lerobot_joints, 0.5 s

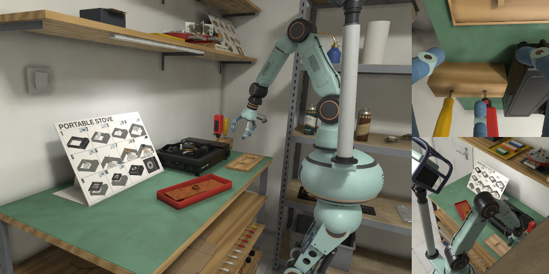R joints 18 19 125 21 16 -95, 441 -123 135, 29 -1 -96, 51 85 14, 93, tips 0 -54 147, 47 27 146, -47 27 146. Torso joints 314. Base. Camera -62 1320 443, 44 -87 -22, -89 -46 4
{"j1.pos": 17.8, "j2.pos": 18.9, "j3.pos": 125.0, "j4.pos": 20.9, "j5.pos": 16.3, "j6.pos": -95.0, "grip.pos": 65, "thumb_x.pos": 0.0, "thumb_y.pos": -54.2, "thumb_z.pos": 146.6, "index_x.pos": 47.4, "index_y.pos": 27.1, "index_z.pos": 146.5, "middle_x.pos": -47.3, "middle_y.pos": 27.1, "middle_z.pos": 146.5, "t1.pos": 313.7, "forward.pos": 0.0, "left.pos": 0.0, "turn_left.pos": 0.0}

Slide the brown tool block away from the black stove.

{"j1.pos": 17.7, "j2.pos": 18.8, "j3.pos": 125.1, "j4.pos": 20.7, "j5.pos": 16.3, "j6.pos": -94.7, "grip.pos": 65, "thumb_x.pos": 0.0, "thumb_y.pos": -54.0, "thumb_z.pos": 146.6, "index_x.pos": 47.1, "index_y.pos": 26.9, "index_z.pos": 146.5, "middle_x.pos": -47.9, "middle_y.pos": 27.7, "middle_z.pos": 146.8, "t1.pos": 313.7, "forward.pos": 0.0, "left.pos": -19.5, "turn_left.pos": 0.0}
